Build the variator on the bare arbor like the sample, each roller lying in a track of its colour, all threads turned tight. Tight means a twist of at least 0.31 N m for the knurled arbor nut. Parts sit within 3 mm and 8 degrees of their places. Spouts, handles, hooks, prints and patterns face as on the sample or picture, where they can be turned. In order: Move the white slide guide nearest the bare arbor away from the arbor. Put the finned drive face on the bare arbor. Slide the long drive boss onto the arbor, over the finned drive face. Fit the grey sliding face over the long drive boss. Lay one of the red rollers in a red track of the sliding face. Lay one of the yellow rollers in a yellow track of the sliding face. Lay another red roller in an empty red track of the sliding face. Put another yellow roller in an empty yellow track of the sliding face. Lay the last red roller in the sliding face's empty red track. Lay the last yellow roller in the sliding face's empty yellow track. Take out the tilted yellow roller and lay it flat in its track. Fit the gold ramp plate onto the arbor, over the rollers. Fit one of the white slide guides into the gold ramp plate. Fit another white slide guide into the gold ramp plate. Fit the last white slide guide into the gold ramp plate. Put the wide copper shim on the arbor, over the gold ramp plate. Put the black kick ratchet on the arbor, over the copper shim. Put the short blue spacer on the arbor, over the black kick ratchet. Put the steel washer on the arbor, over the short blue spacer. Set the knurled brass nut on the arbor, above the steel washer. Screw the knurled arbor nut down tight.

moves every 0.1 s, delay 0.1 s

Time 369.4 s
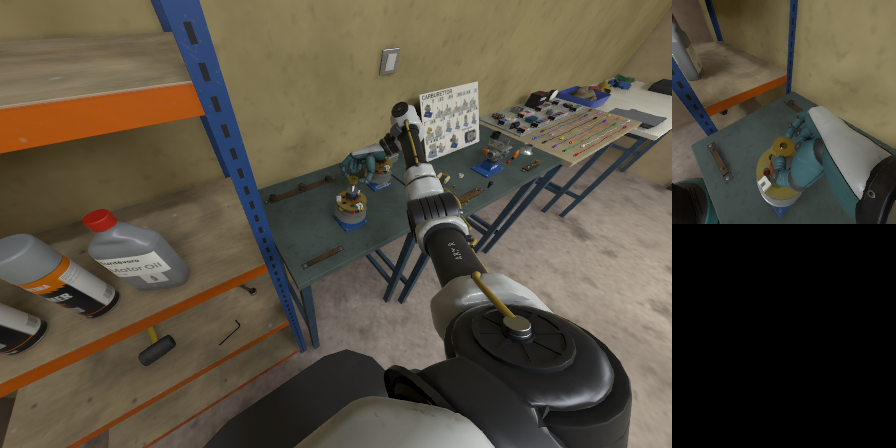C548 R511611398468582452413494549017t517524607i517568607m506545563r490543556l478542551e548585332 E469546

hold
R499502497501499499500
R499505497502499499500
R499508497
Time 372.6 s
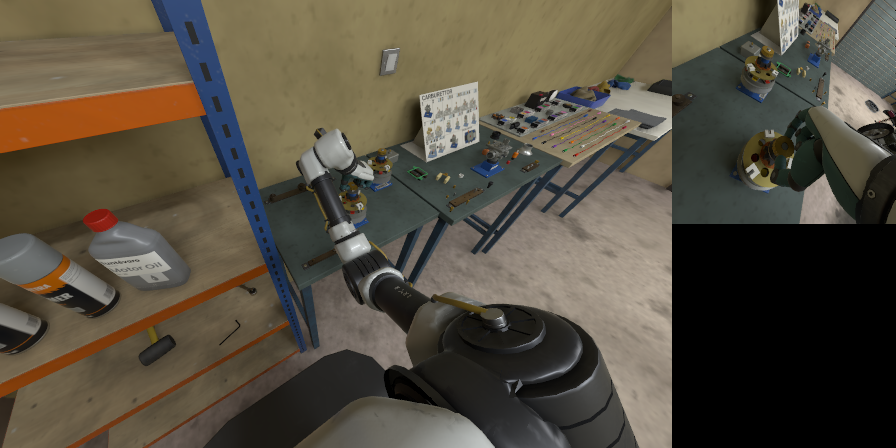C548 R512617398491599514585500552017t517525607i518568608m506545563r490543556l478542551e515612313 E469546

R499499498500500500500t501506498i501493498
R499499498501499501500t500501500i500499500
R499499498500494500500t500498500i500502500
R499499499497486498500t499496500i499504500
R499499500495473496500i500503500
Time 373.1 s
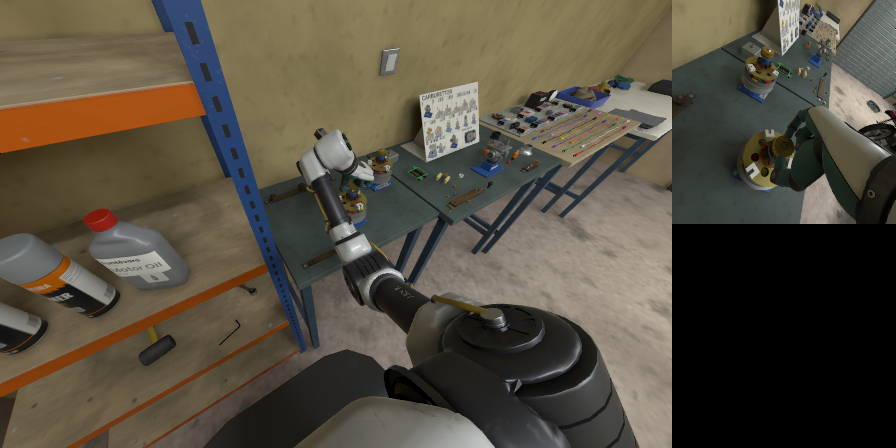C548 R512617398491599514584500554018t517524607i518569608m506545563r490543556l478542551e516613313 E469546

R500498500494460494500
R501498500495450492500
R500497500496444491500m500500501r500500501l500500501
R500498500497441490500i499500500m500499505r500497503l501498503
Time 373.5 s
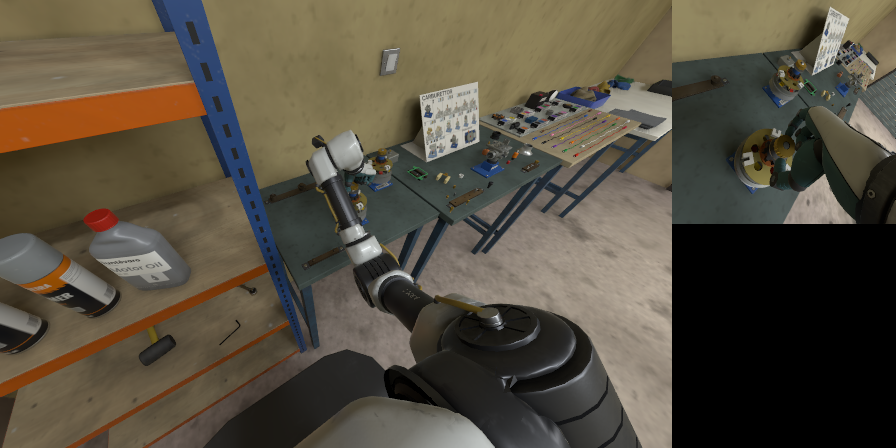C548 R512617398494600503551500586023t516521607i518572608m506545563r490543556l478542551e523615312 E469546

R499498500499440489500m500498507r500498506l501497504
R499498499502440489500m500499507r500500504l500499504
R498498499504441489500m500500506r500500503l500500503
R499497498508441488500m500501504r500500502l500500503
